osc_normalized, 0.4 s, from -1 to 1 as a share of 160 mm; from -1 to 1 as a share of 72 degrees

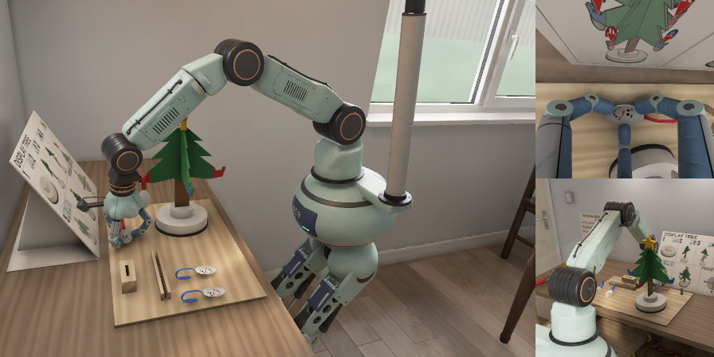R 587 2 798, 1 -17 -99, -48 -87 15, 34, tips 0 -25 132, 21 11 132, -23 13 133. Base. Camera 666 949 1372, -42 -82 -39, -90 42 9

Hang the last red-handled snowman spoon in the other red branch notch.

[0.010, 0.043, 0.287, -0.025, -0.025, 0.043, 0.73, 0.000, 0.000, 0.000, 0.000, 0.000, 0.000, 0.000, 0.000, 0.000, 0.000, 0.000, 0.000]
